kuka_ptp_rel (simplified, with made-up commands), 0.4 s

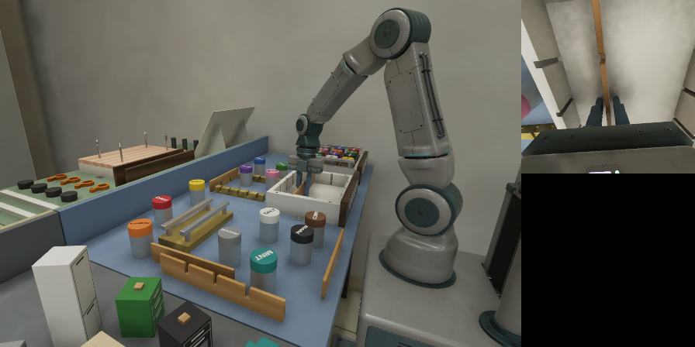R joints 20 13 -13 124 11 47 51, 397 -176 29, 1 11 -99, -100 2 0, 18. Torso joints 367. Base. Camera 181 673 363, 38 -87 -30, -91 -41 2

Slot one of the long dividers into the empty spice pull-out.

PTP_REL {A1 -0.20, A2 -0.86, A3 -0.14, A4 -0.47, A5 -0.43, A6 1.25, A7 0.50}
GRIP(18.2)
